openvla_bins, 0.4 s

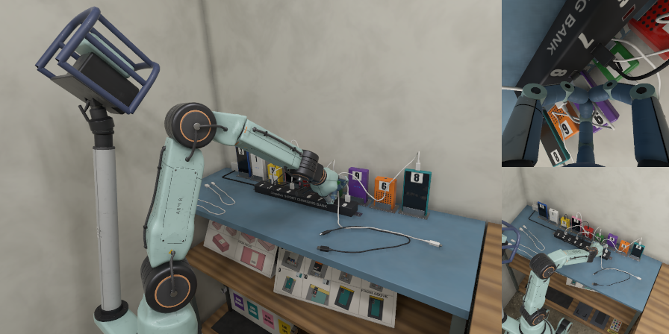R 298 84 1019, 58 35 73, 18 -93 31, 2, tips 0 -5 129, 9 8 131, -9 6 132. Base. Camera 527, -11 -93 -34

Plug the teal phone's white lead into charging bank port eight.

127 124 126 128 128 128 0 128 128 128 128 128 128 128 128 128 128 128 128
